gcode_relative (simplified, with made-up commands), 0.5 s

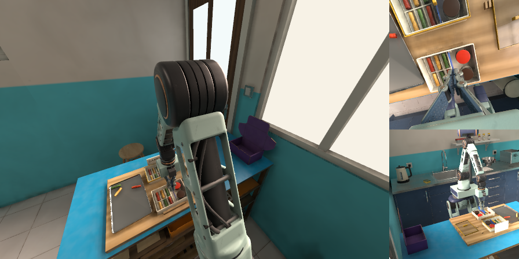R 418 -14 98, -1 0 -100, -1 -100 0, 1. Base. Camera -1 91 687, 75 -42 -51, -49 -87 0

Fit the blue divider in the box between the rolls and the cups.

G91 G1 X0.1 Y-1.3 Z-1.9 A-0.1 B-3.8 C0.0 S0.0
